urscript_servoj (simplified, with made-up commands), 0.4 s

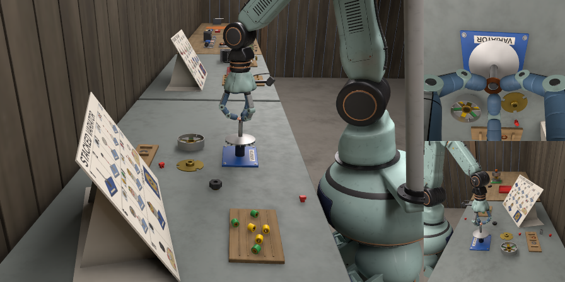R joints 26 -2 129 5 45 -92, 275 -140 128, -3 0 -100, 46 89 -1, 19, tips 0 -20 133, 15 8 133, -14 8 133. Torso joints 192. Base. Camera 306 1012 512, 5 -93 -37, -100 -5 0
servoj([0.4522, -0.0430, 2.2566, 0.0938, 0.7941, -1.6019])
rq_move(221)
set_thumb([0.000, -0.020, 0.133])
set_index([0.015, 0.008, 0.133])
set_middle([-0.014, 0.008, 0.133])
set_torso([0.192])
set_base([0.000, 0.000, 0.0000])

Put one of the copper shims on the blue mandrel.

servoj([0.4479, -0.0099, 2.2782, 0.0995, 0.7372, -1.6052])
rq_move(248)
set_thumb([0.000, -0.016, 0.131])
set_index([0.009, 0.005, 0.130])
set_middle([-0.009, 0.005, 0.130])
